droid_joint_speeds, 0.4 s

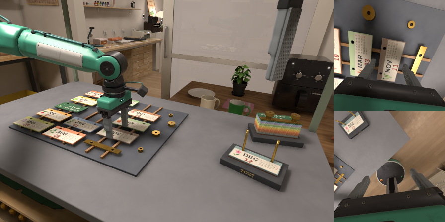R joints 118 27 -90 102 -63 97 -103, 498 -59 334, 0 0 -100, 0 -100 0, 110. L joints 101 83 -113 121 85 -79 -17, 438 440 42, 0 0 -100, -82 -58 0, 72. Torso joints 619. Base. Camera 269 -131 387, 48 76 -43, 86 -51 4

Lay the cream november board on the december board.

[0.00, 0.00, 0.00, 0.00, 0.00, 0.00, 0.00, 0.00, -0.06, -0.02, -0.02, -0.02, -0.04, 0.07, 0.01, 0.35, 0.000, 0.000, 0.000, 0.000]
